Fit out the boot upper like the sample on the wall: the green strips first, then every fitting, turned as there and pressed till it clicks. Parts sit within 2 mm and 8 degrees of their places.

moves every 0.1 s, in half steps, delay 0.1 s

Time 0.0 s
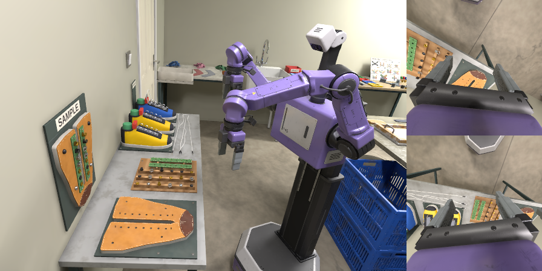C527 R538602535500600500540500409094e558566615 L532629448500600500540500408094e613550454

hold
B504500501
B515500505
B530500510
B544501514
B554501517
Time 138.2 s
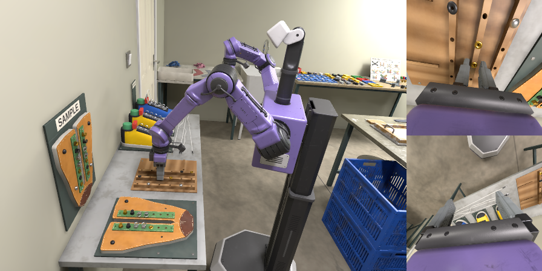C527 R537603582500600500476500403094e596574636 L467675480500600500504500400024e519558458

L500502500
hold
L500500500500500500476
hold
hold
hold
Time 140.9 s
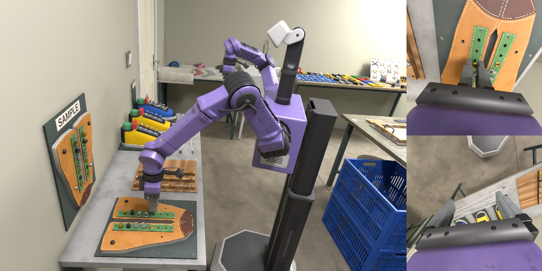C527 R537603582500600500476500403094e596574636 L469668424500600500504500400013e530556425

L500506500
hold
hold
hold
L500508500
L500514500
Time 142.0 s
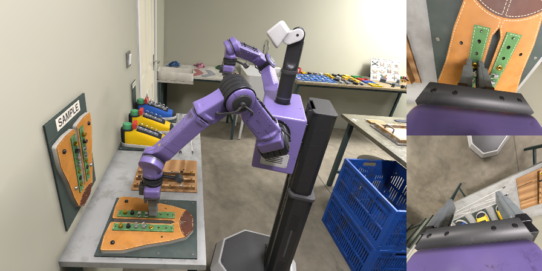C527 R537603582500600500476500403094e596574636 L469673424500600500504500400013e528558424

L500510500
hold
hold
hold
L500502500500500500510
L500502500500500500506
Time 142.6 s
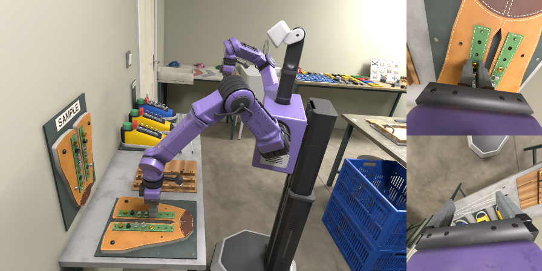C527 R537603582500600500476500403094e596574636 L469674424500600500504500400013e527559425

hold
hold
L500500500
L500494500
L500488500
L502486499
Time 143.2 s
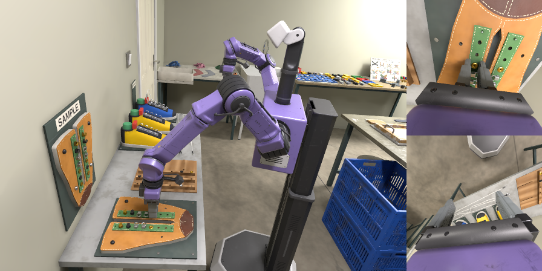C527 R537603582500600500476500403094e596574636 L469674424500600500504500400019e527559425

hold
L502496499
hold
L500500500500500500481
hold
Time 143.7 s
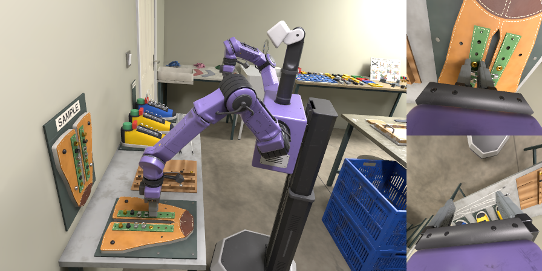C527 R537603582500600500476500403094e596574636 L469673424500600500504500400014e528558425

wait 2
L500502500
L500510500
L500520500
L500526500
L500530500
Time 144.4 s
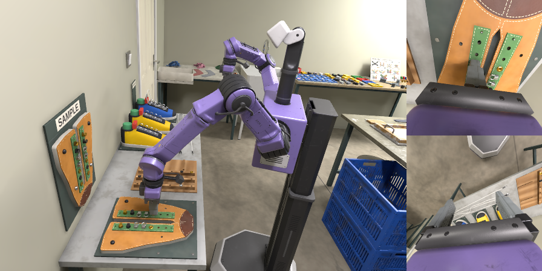C527 R537602582500600500476500403094e596574636 L469673424500600500504500400000e527558425

hold
hold
L500516500
L500508500
L500504500
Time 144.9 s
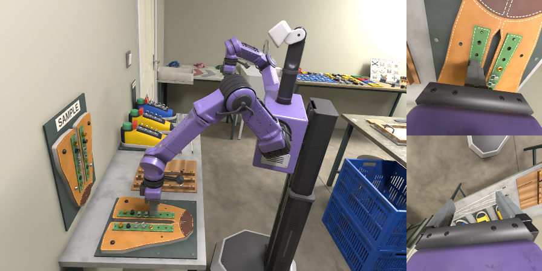C527 R538603582500600500476500403094e596574636 L469674424499600499504499400000e527558425

hold
L500504500502500499500
hold
hold
hold
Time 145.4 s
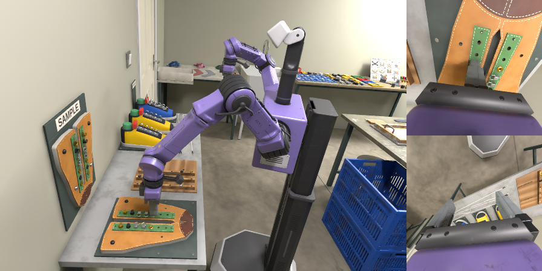C527 R537602582500600500476500403094e596574636 L469674424500600500504500400000e527558425

hold
L500496500e504500493
L499488502e509496494
L495472512
L488462526500500500524
L475466554
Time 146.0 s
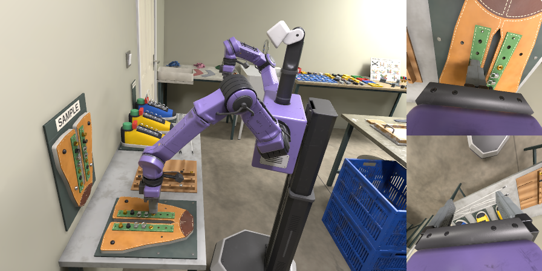C527 R537602582500600500476500403094e596574636 L469671425500600500504500400000e528558424

L464480582
L453492604
L450498613
L448500615
L448500615
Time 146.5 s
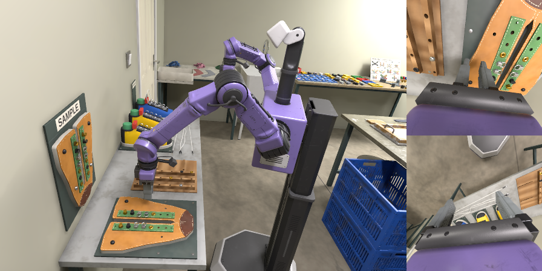C527 R537603582500600500476500403094e596574636 L460668443500600500504500400024e524557434

L449500617
L449500617
L450500615
L453500608
L461502591
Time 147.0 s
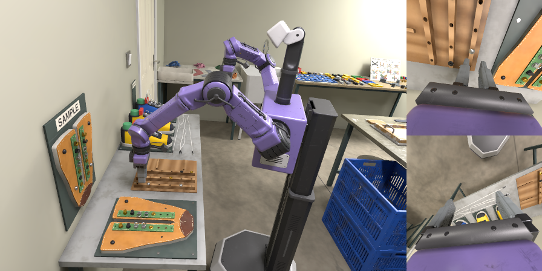C527 R537603582500600500476500403094e596574636 L450668466500600500504500400024e516562448

L469504570
L481508545
L488512524
L494514510
L497512503
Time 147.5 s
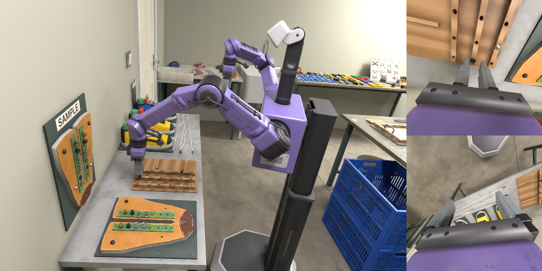C527 R537603582500600500476500403094e596574636 L444669478500600500504500400024e511568457

L500508500
hold
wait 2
L500500500
hold
hold
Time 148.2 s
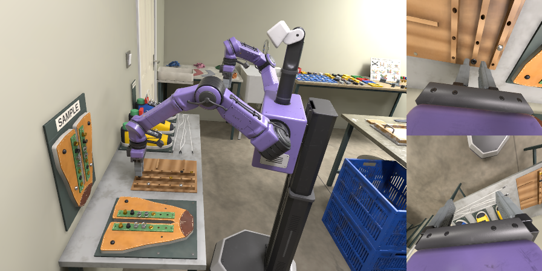C527 R537603582500600500476500403094e596574636 L444671479500600500504500400024e511568457

L500506500
L501514502
L501520502
L501522502
L500520500
L500514500
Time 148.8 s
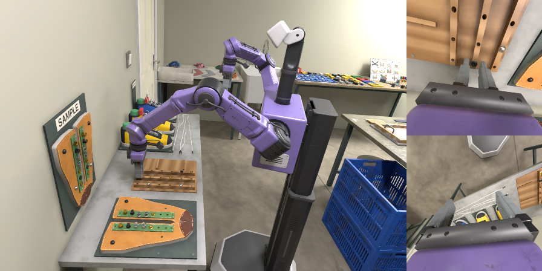C527 R537603582500600500476500403094e596574636 L444674479500600500504500400024e510570458

L500510500
hold
hold
hold
L499500498500500500476
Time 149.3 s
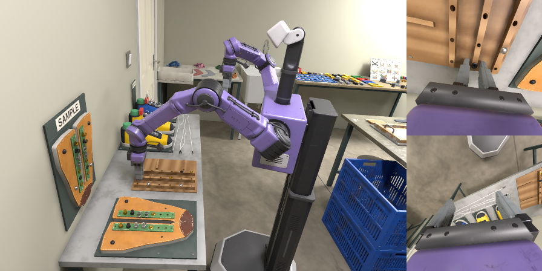C527 R537603582500600500476500403094e596574636 L444675479500600500504500400024e509571458

hold
hold
L500500500
L500496500
L500490500
L500478500
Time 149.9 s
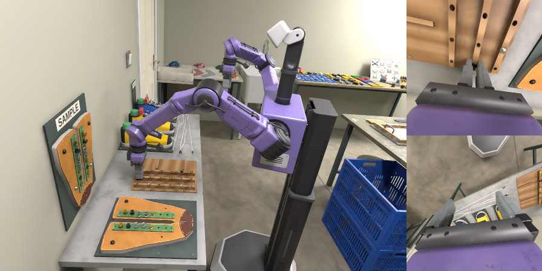C527 R537603582500600500476500403094e596574636 L444675479500600500504500400013e509571458

L500464500
L504458493
L512456476e520470474
L525468448
L538480417
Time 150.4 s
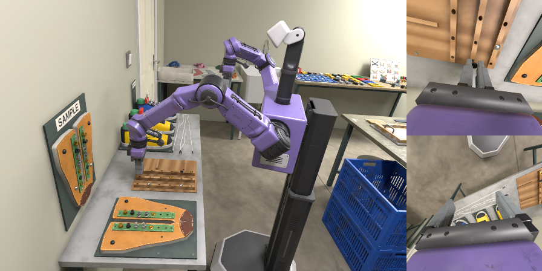C527 R537603582500600500476500403094e596574636 L445668477500600500504500400013e511567456

L548492394
L553496382
L556498377
L556500377
L556500377
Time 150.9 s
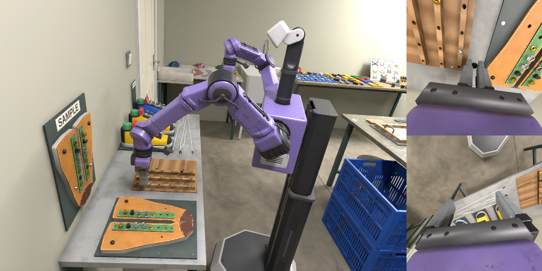C527 R537603582500600500476500403094e596574636 L455666454499600501504501400013e519559443

L556502377
L556500377
L558502377e549492429
L556500379e552496430
L553500382
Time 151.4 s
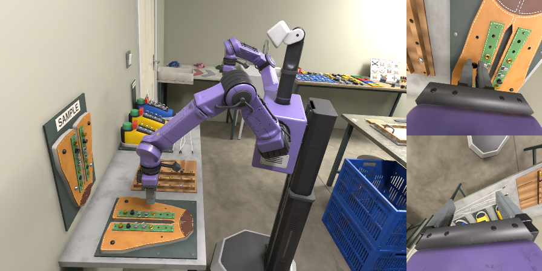C527 R537603582500600500476500403094e596574636 L467666429500600501504501400013e528555428

L548502394
L541504412
L529506438
L517510462
L507514481
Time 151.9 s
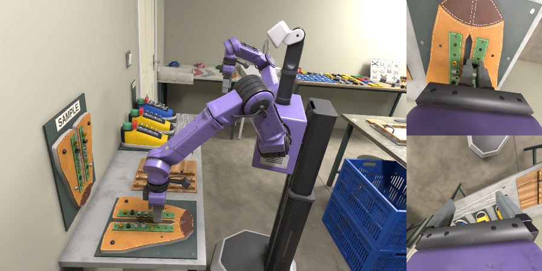C527 R537602582500600500476500403094e596574636 L475667410500600501504501400013e537556417

L502514491
L499512498
hold
hold
L500500500
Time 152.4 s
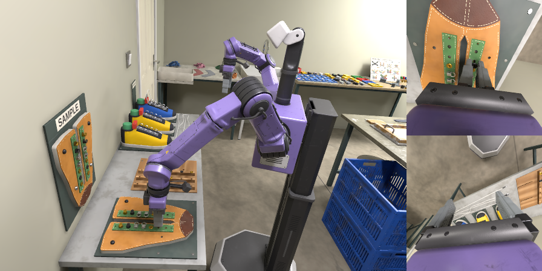C527 R537603582500600500476500403094e596574636 L476669409500600500504500400013e537557416

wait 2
L500508500
L500514500
L500518500
L500518500
L500518500
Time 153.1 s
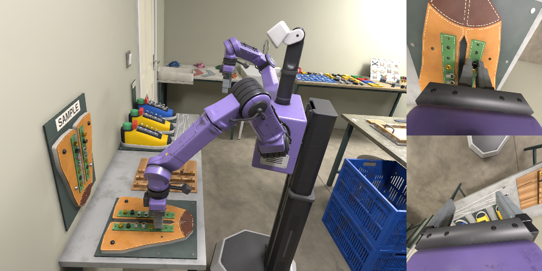C527 R537603582500600500476500403094e596574636 L476671409500600500504500400013e536558416

L500516500
L500512500
L500508500
L500506500
hold
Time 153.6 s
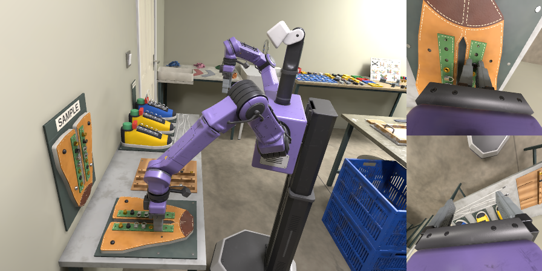C527 R537603582500600500476500403094e596574636 L476674409500600500504500400013e534559415

hold
L500500500500500500510
L500500500500500500506
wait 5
L500494500
L502488499
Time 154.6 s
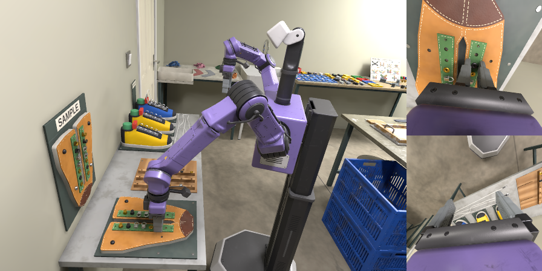C527 R537603582500600500476500403094e596574636 L476674409500600500504500400019e534559415

L502488499
hold
L500496500
hold
L498498501500500500481
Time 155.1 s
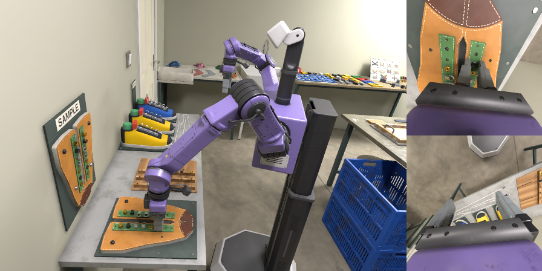C527 R537603582500600500476500403094e596574636 L476673409500600500504500400019e535558416

hold
hold
hold
L500506500
L500516500
L500524500
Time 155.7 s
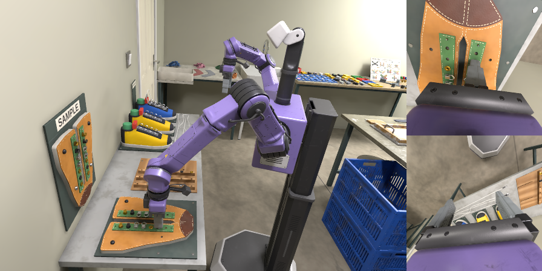C527 R537603582500600500476500403094e596574636 L476673409500600500504500400000e535558416

L502526499
L502530499
hold
L502522499
L502512499
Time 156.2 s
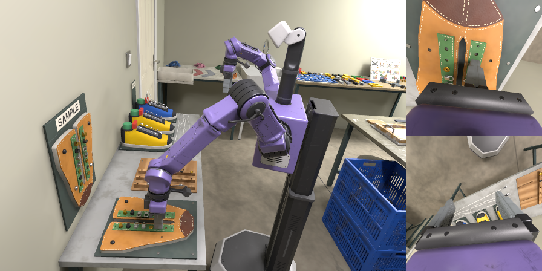C527 R538603583500600500476500403094e596574636 L476674409499600499504499400000e533559416

L502506499
hold
hold
hold
L501498502
L501488504
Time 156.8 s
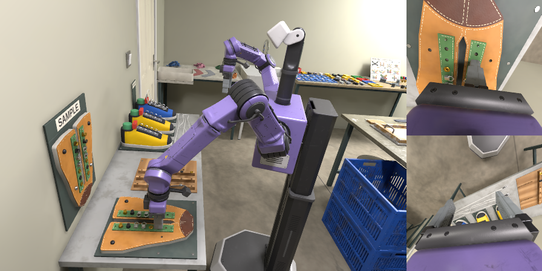C527 R537603582500600500476500403094e596574636 L476674409500600500504500400000e534559416

L504472514e517484502
L506460529500500500524
L510466561
L515478593
L517492618
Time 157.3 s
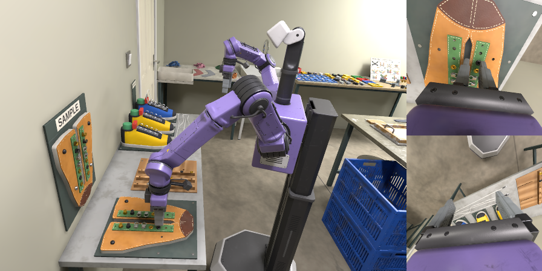C527 R537602582500600500476500403094e596574636 L477669413500600500504500400024e537555418

L520498627
L521500631
L523500631
L523500632e493484566
L523500632
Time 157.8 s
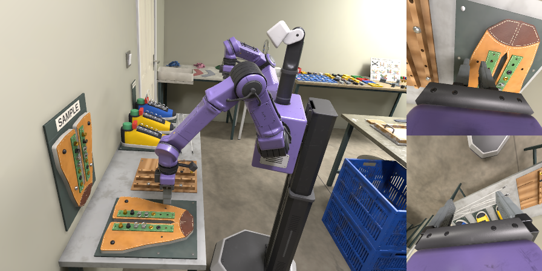C527 R537603582500600500476500403094e596574636 L480668438500600499504500400024e535549432

L521500633
L521500631
L521500633
L519500632
L520500629
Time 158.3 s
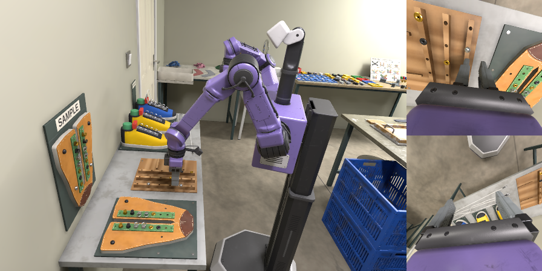C527 R537602582500600500476500403094e596574636 L485668465500600499504499400024e534547448

L519500623
L516502605
L512504584
L506508554
L504510530
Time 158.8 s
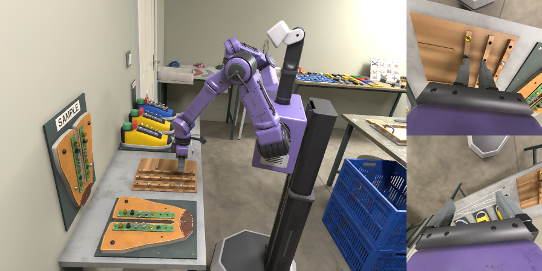C527 R537603582500600500476500403094e596574636 L488668489500600499504499400024e534548463

L501512512
L499510504
L498508501
hold
hold
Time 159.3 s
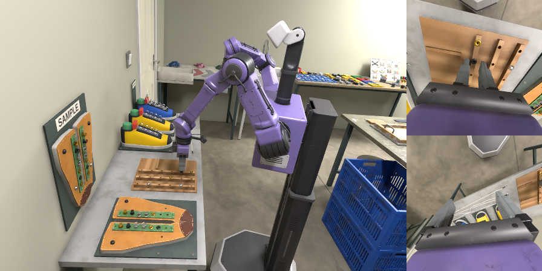C527 R537603582500600500476500403094e596574636 L489670493500600500504500400024e532549465

hold
L500506500
L500514500
L500520500
L500522500
L500520500
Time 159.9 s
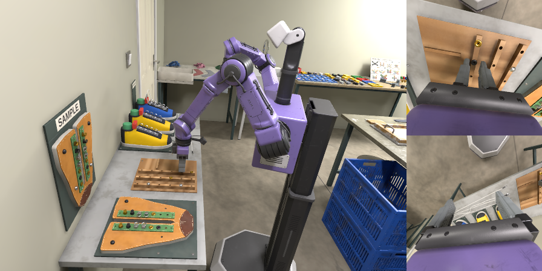C527 R537603582500600500476500403094e596574636 L489672493500600500504500400024e531550466

L500516500
hold
hold
hold
L502500499500500500476
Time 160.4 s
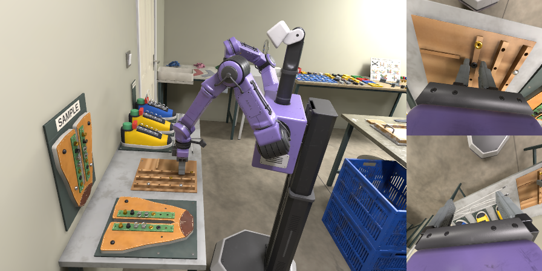C527 R537603582500600500476500403094e596574636 L489675493500600500504500400024e529551467

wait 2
L500500500
hold
L500494500
L500486500
L500472500
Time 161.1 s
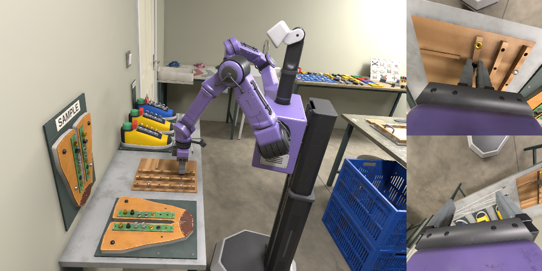C527 R537603582500600500476500403094e596574636 L489675493500600500504500400013e530551467

L499460498
L497458482
L493460458
L485474421e509486435
L478486390
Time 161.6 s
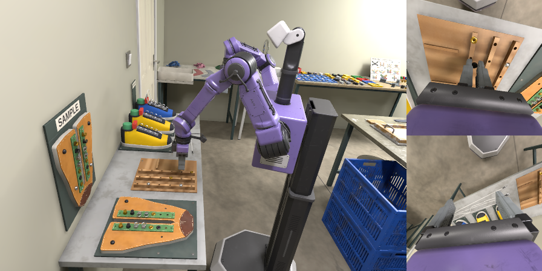C527 R537603582500600500476500403094e596574636 L488667489500600500504500400013e534548463

L475496368
L473500360
L472500358
L474500358
L473500356
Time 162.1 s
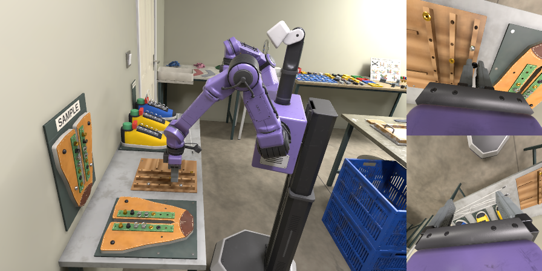C527 R537603582500600500476500403094e596574636 L483666462500600501504501400013e534547446

L472500356
L472502358
L474502366e505522428
L477502386
L482504412
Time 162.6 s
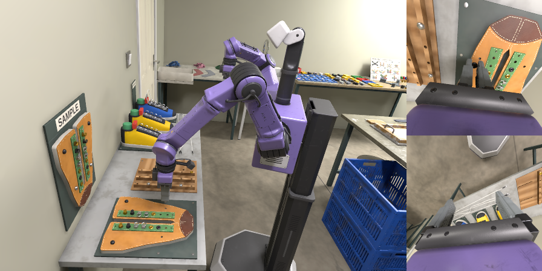C527 R537603582500600500476500403094e596574636 L477666434500600501504501400013e535550430

L488508441
L493512467
L496514486
L499512496
L500510500
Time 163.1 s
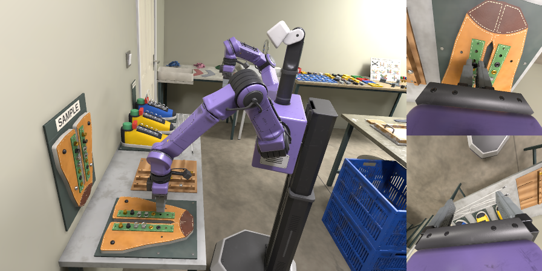C527 R537603582500600500476500403094e596574636 L475668424500600500504500400013e534554423

hold
hold
L500500500
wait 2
L500506500
L498514501
L498520501
